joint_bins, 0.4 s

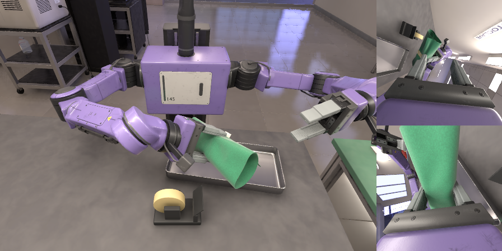R joints 96 23 102 77 118 84 -10, 493 78 184, -31 81 -50, 45 -34 -82, 61. L joints 78 81 125 100 135 71 25, 510 265 263, 33 -93 -18, 22 -10 97, 60. Torso joints 627. Base. Camera 867 11 566, -76 0 -65, -1 100 1

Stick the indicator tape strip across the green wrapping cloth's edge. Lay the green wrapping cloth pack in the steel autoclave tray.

169 89 91 132 80 157 91 140 128 129 127 128 129 128 127 163 128 128 128 128
